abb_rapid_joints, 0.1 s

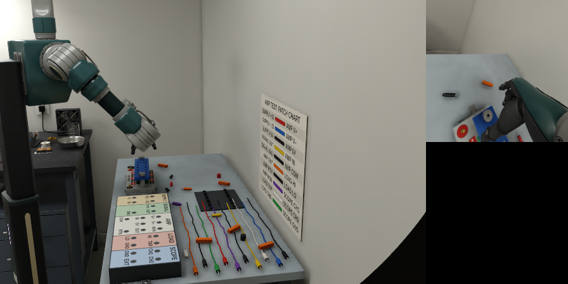R joints 37 23 -73 111 9 -86 70, 448 47 116, -2 1 -100, 100 8 -2, 71, tips 15 -12 123, 15 106 124, 6 44 75, -10 40 66, -22 39 60. Torso joints 889. Base. Camera -447 -1554 627, 61 75 -26, 78 -63 -1
MoveAbsJ [37.2,23.5,-72.7,111.4,8.8,-86.2,70.4], vmax, fine, tool0;
g_MoveTo 71.4;
Set_thumb [14.8,-11.8,123.0];
Set_index [15.0,105.6,123.7];
Set_middle [6.5,43.6,74.5];
Set_ring [-9.7,40.0,65.8];
Set_little [-21.5,39.0,59.8];
Set_torso [889.1];
Set_base [0.0,0.0,0.0];

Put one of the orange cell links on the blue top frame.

MoveAbsJ [38.8,23.1,-72.1,109.7,11.0,-84.2,67.8], vmax, fine, tool0;
g_MoveTo 51.1;
Set_thumb [14.8,4.4,124.7];
Set_index [15.0,94.7,125.3];
Set_middle [6.5,43.6,74.4];
Set_ring [-9.7,39.9,65.8];
Set_little [-21.2,39.1,59.3];
